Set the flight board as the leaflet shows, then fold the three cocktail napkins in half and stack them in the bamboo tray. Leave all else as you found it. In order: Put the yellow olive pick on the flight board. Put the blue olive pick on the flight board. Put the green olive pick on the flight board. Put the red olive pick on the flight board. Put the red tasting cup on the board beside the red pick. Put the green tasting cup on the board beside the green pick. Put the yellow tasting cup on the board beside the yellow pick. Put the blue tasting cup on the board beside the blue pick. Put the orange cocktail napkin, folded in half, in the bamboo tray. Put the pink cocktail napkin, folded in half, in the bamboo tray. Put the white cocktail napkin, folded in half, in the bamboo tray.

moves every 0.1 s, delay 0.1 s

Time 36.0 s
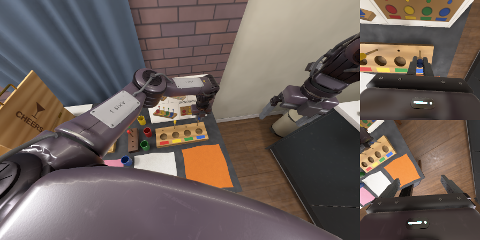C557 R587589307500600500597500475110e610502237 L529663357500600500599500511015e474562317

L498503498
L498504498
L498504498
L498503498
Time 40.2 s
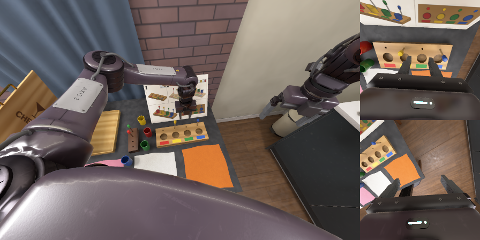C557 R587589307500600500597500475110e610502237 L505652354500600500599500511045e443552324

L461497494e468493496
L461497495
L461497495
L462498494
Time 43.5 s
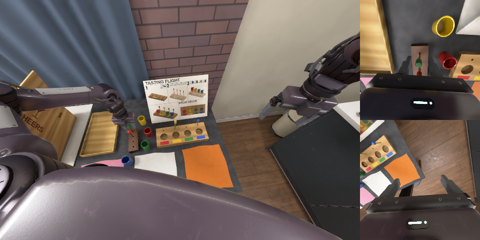C557 R587590307500600500597500475110e611503237 L421666345500600500599500511045e386553295

hold
L500499499500500500493
hold
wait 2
L500499499500500500493
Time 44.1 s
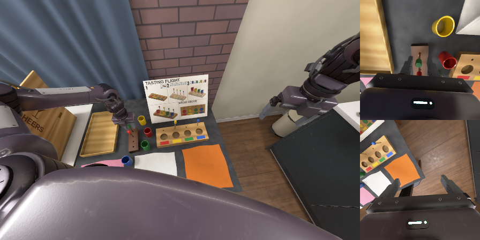C557 R587590307500600500597500475110e611502237 L420666345500600500599500511038e386553295

hold
L500499499500500500493
hold
L501499499500500500493
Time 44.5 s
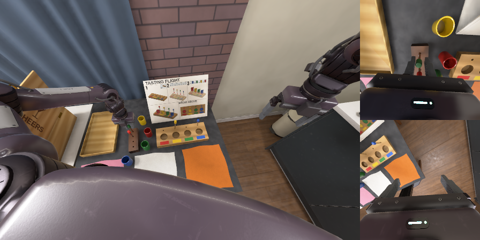C557 R587590307500600500597500475110e611503237 L420666345500600500599500511024e386553295

hold
L500499499500500500493
hold
hold
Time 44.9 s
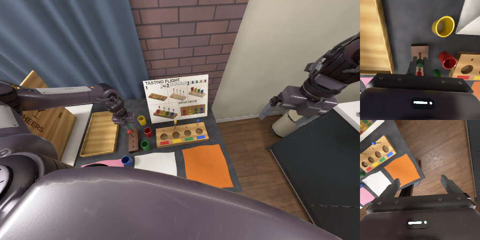C557 R587590307500600500597500475110e611503237 L420666345500600499599500511015e386553295

hold
L500499498501500500494
hold
L501499499
hold
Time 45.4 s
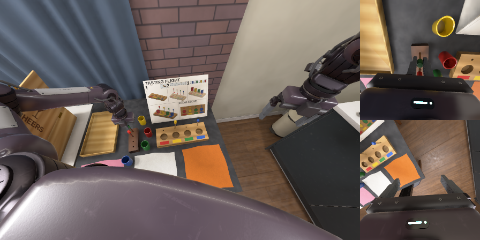C557 R587590307500600500597500475110e611503237 L420666345500600500599500511015e386553295

hold
L500494499
L500487499
L500479499
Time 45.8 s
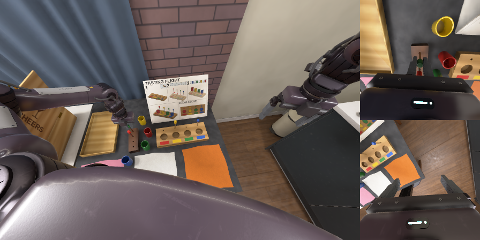C557 R587590307500600500597500475110e611503237 L420665345500600500599500511015e386552294

L501472498
L505467498
L509466498499500501500
L516473497
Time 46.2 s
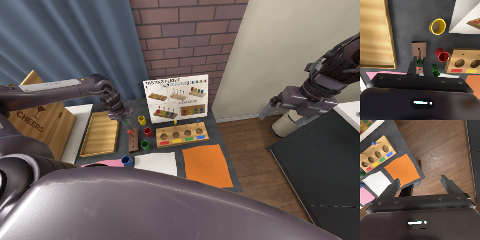C557 R587590307500600500597500475110e611503237 L422652345500600500599500511015e383550291

L523481496
L527490495
L530496494
L533498493
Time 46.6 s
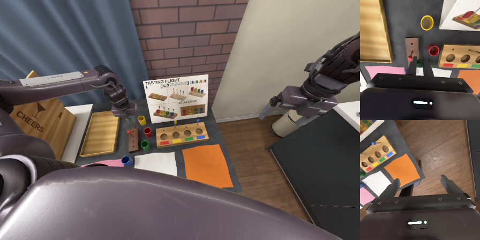C557 R587590307500600500597500475110e611502237 L432645343499600499599501511015e384548293

L535498494
L536499494
L537499494e520498521
L537499495e523498522
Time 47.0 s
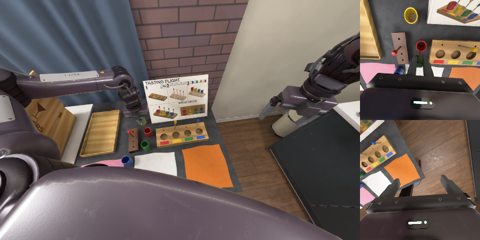C557 R587590307500600500597500475110e611502237 L447645341499600499599501511015e391548301

L536498496e523498521
L535499496e524500520
L534500496e525500519
L534501497
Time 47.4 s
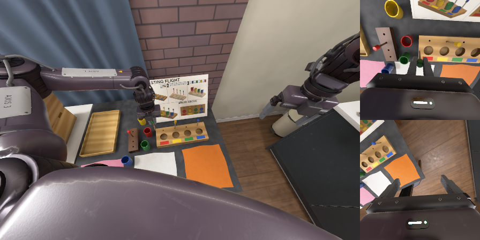C557 R587589307500600500597500475110e611502237 L463645339499600499599501511015e400547309

L534501498
L534502498
L533502498
L533502499
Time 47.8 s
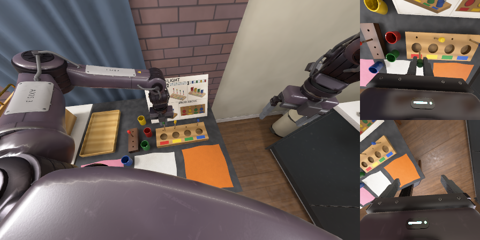C557 R587589307500600500597500475110e611502237 L478646338499600499599501511015e412548317

L533502501
L533501504
L532501508
L531502512
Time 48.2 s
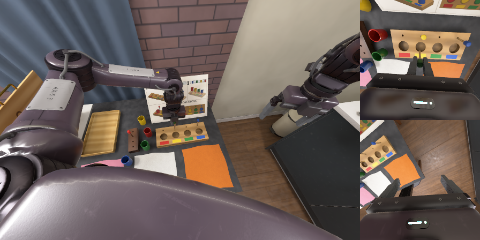C557 R587589307500600500597500475110e610502237 L493647340499600499599501511015e426550322

L529502515
L525504520e535500504
L521507523e532502501
L515511521
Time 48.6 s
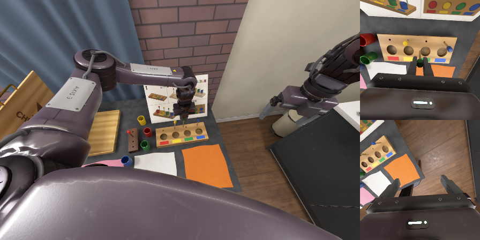C557 R587590307500600500597500475110e610503237 L506649348499600499599501511015e440552324

L509515514
L504515507
L501513502
L499507500
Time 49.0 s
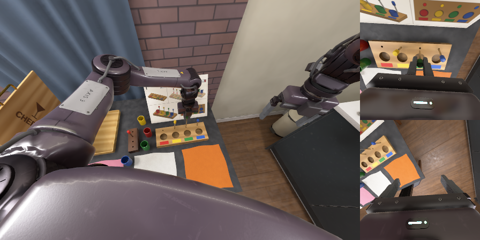C557 R587589307500600500597500475110e610502236 L510655354499600499599501511015e449555324

L499502499
hold
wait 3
L498499499
L497499499
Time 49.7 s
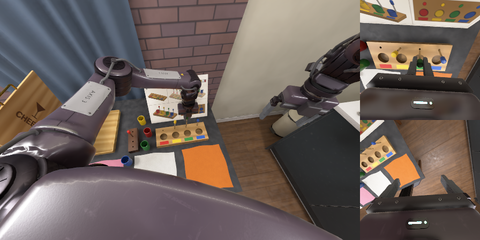C557 R587589307500600500597500475110e610502237 L510657354499600499599501511015e450556324

hold
hold
hold
L499500499
L499501499
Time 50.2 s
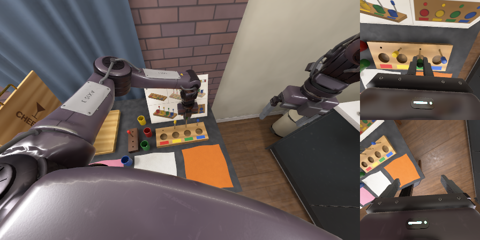C557 R587589307500600500597500475110e610502237 L510657354499600499599501511015e449556324

L499502499
L499503500
L499503500
L499504499
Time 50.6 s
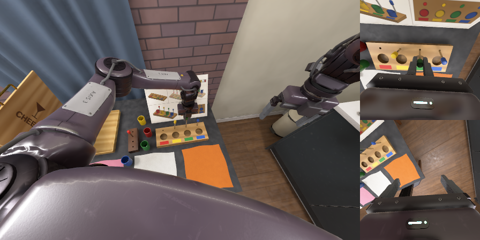C557 R587589307500600500597500475110e610502237 L510658354499600499599501511015e450557324

L499505499
L498505499
L498505499
L498505499
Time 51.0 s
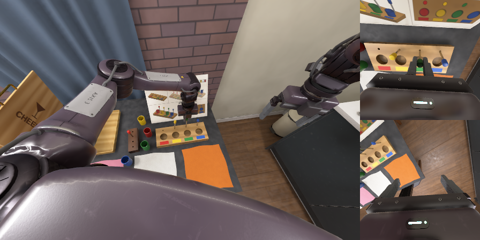C557 R587589307500600500597500475110e610502237 L510660354499600499599501511015e451558323

L499504499
L499503499
L499504499
L499504498
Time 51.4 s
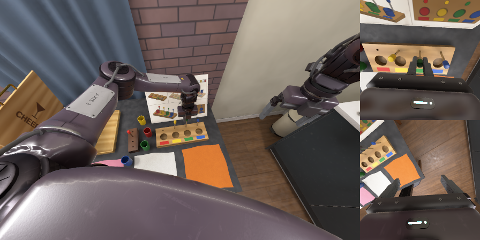C557 R587589307500600500597500475110e610502237 L510663354499600499599501511015e451559323

L499503498
L499503499
L499503499
L499503498
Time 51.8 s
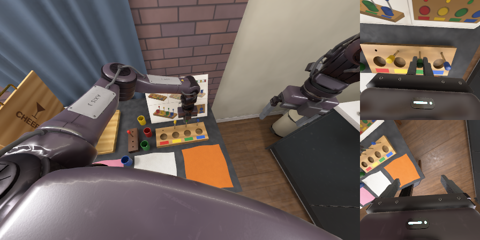C557 R587589307500600500597500475110e610502237 L510665354499600499599501511015e452560323

L499503499
L499504499
hold
L499499499
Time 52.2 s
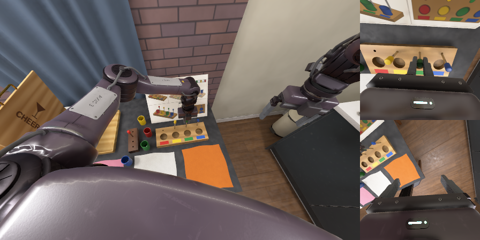C557 R587589307500600500597500475110e610502237 L510666354499600499599501511015e453561323

L498499499
hold
hold
hold
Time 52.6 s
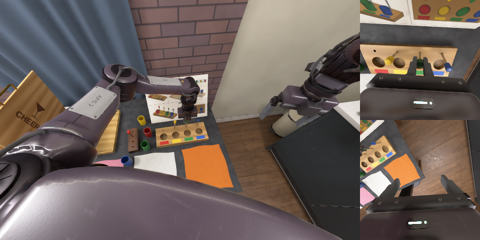C557 R587589307500600500597500475110e610502237 L510666354500600499599501511015e452561323

hold
L499499499500500500530
hold
hold
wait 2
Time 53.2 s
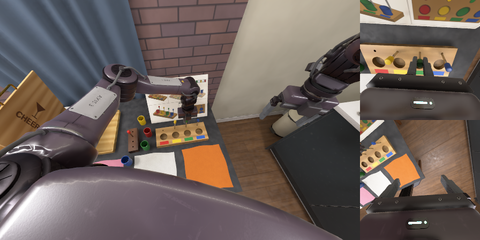C557 R587589307500600500597500475110e610502237 L510666354499600499599501511016e452561323

hold
hold
hold
hold
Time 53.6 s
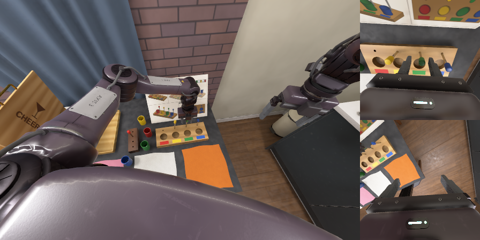C557 R587589307500600500597500475110e610502237 L510666354499600499599501511045e452561323

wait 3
L499496499
L499487499
L499479499501501499500
L498476498
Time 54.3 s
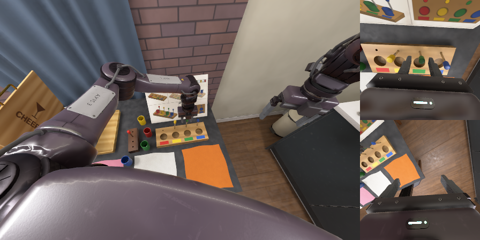C557 R587589307500600500597500475110e610502237 L510662354500600500599500511045e452560323

L498478499
L499487499
hold
hold
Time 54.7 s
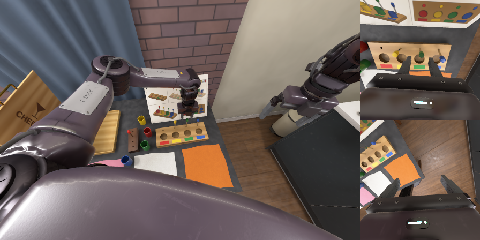C557 R587589307500600500597500475110e610502237 L510655354500600500599500510045e449556324

hold
hold
L493498497
L486497496
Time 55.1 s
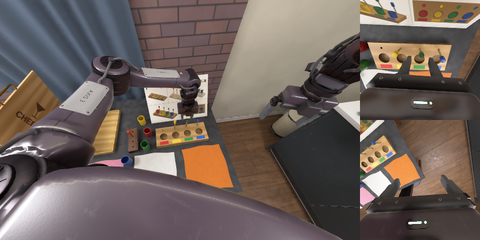C557 R587589307500600500597500475110e610502237 L509655354500600500599500510045e449556324

L477495495
L470494493
L466494491
L464494491
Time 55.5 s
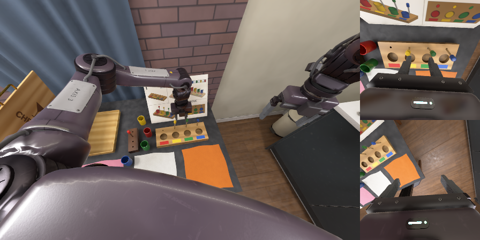C557 R587589307500600500597500475110e610502237 L499653352500600500599500510045e439554324

L463494491
L463495491
L463497491
L464497491e472493490
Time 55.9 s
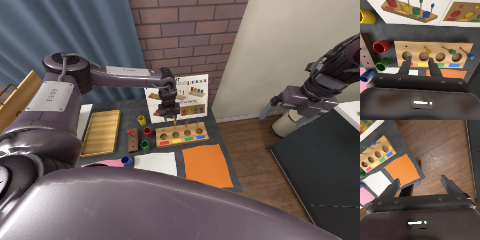C557 R587589307500600500597500475110e611502237 L483651348500600500599500510045e423552321

L464497490
L464497491500499500500
L462499490
L462499490
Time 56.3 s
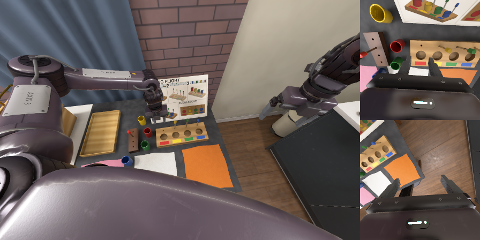C557 R587590307500600500597500475110e611503237 L467651344500600500599500511045e409550315

L460500490
L458500489
L457501489
L458501489
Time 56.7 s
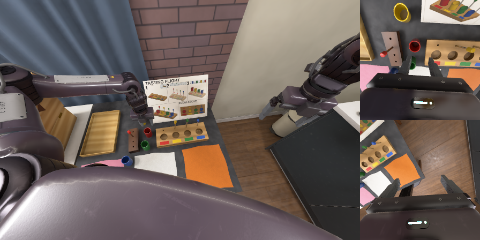C557 R587590307500600500597500475110e611503237 L449651340500600500599500511045e395550305

L460501489
L462502489
L466503491
L470504492
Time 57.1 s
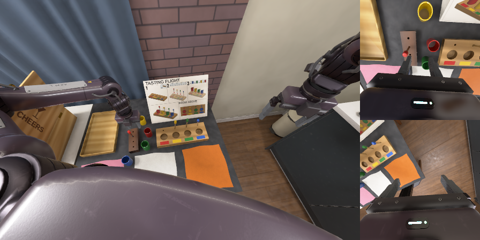C557 R587590307500600500597500475110e611503237 L432652336500600500599500511045e384550292

L476507494
L483513496
L491522498
L497528499
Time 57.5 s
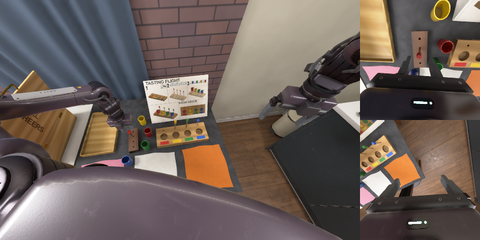C557 R587590307500600500597500475110e611503238 L422657335500600500599500511045e380551285

L500524499
L500515499
L500506499
hold
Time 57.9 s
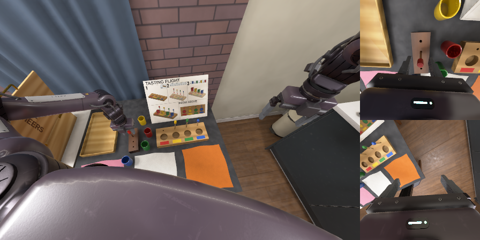C557 R587590307500600500597500475110e611503237 L422667334500600500599500511045e381553288

hold
L501499499
hold
hold
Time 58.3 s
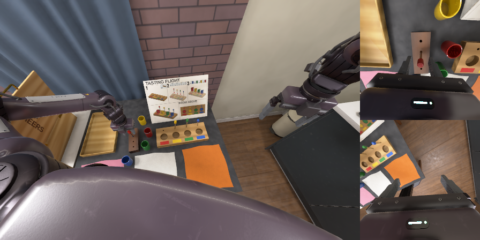C557 R587590307500600500597500475110e611503237 L422667334500600500599500511045e382554289

L501499499
L502499499
hold
hold
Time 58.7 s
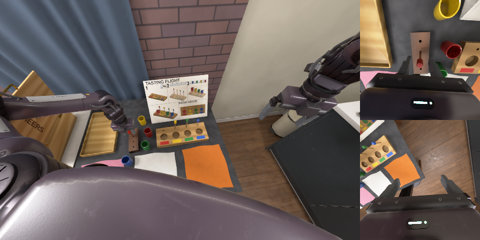C557 R587590307500600500597500475110e611503237 L422667335500600500599500511045e382554289

hold
L501499499500500500493
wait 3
L500499499500500500493
hold
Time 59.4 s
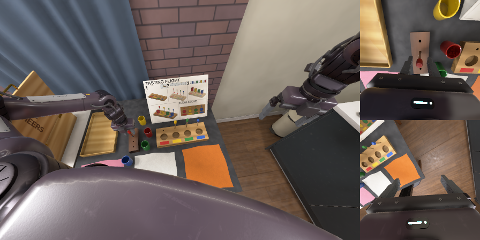C557 R587590307500600500597500475110e611503237 L422667335500600500599500511038e382554289

L500499499500500500493
hold
L500500499500500500493
hold
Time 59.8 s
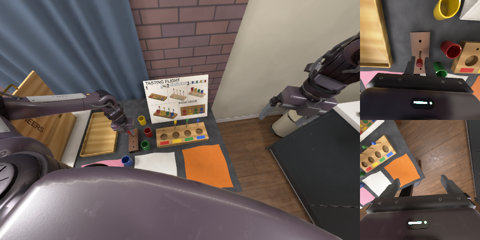C557 R587590307500600500597500475110e611503237 L422667335500600500599500511025e382554289

L501499499500500500493
hold
hold
hold
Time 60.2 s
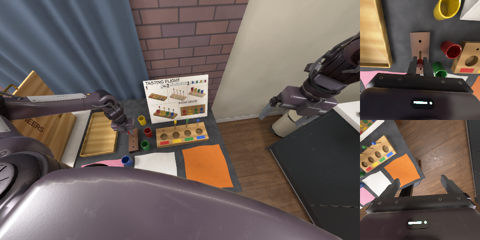C557 R587590307500600500597500475110e611503237 L422667335500600500599500511015e382554289

L500499499500500500494
Le502498504
hold
hold
hold
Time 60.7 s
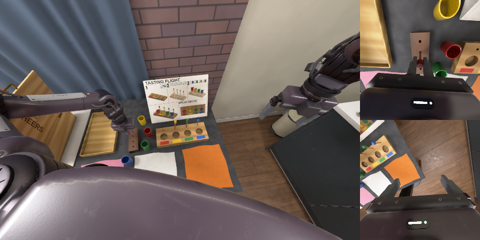C557 R587590307500600500597500475110e611502237 L422666335500600499599500511015e382553290

hold
hold
L500499498
hold
L500499498
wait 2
L500494498
L500487498
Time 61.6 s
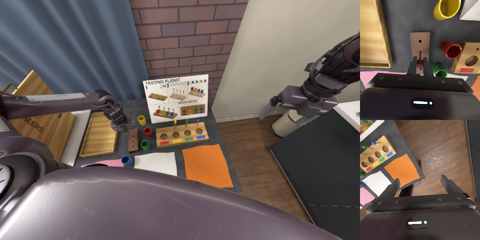C557 R587590307500600500597500475110e611502237 L422666334500600500599500511015e382553289

L501478499
L501472499
L504468500
L509468501500500501500
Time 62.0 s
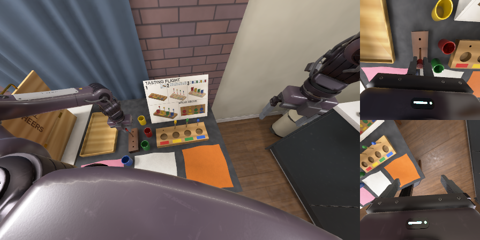C557 R587590307500600500597500475110e611502237 L422656334500600500599500511015e380551286

L517475503
L525483505500501501500
L530490506e514494523
L532494507e518495526
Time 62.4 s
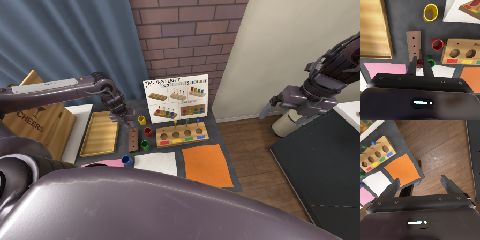C557 R587590307500600500597500475110e611503238 L431647337499600500599501510015e381549288

L533497507e520496527
L534499507e523497528
L535498507
L534499506
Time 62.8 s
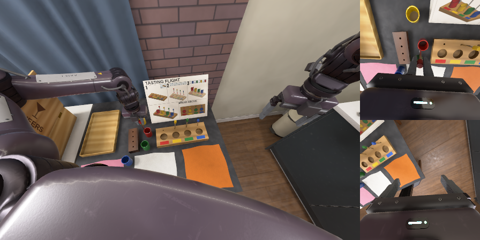C557 R587589307500600500597500475110e611502237 L446645340499600500599501510015e389547299

L535502506
L537504506
L536507506
L532511505
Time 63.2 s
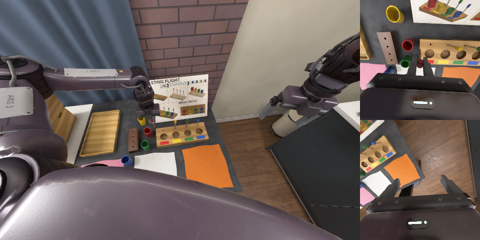C557 R587589307500600500597500475110e611502237 L461647343499600500599501510015e401548310

L523514505501500499500
L513516503
L505516502e513505507
L502513501
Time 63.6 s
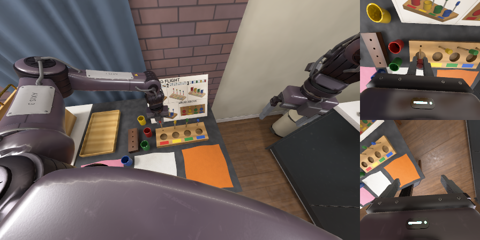C557 R587590307500600500597500475110e610502237 L470654345500600500599500510015e410551316

L500506500
L499502499
hold
hold
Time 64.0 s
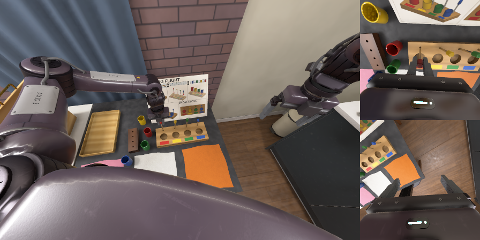C557 R587589307500600500597500475110e611502237 L471657346500600500599500510015e412552317

hold
L500500500
L499502500
L499503499
L500503499
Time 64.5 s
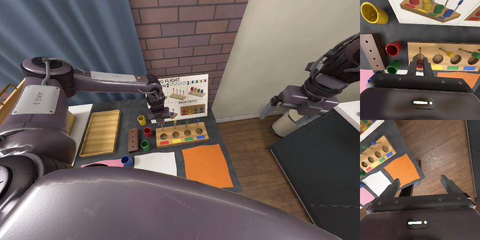C557 R587589307500600500597500475110e611502237 L470657346500600500599500510015e412552317

L500503499
L499504499
L499505499
L500505499
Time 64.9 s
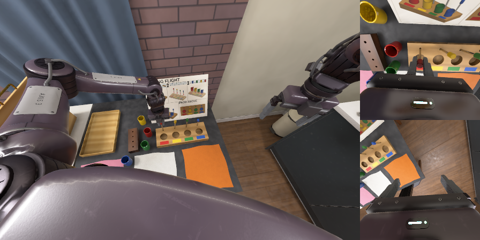C557 R587589307500600500597500475110e611502237 L470659346500600500599500510015e413553317

L500505499
L500505499
L500504499
L499503499
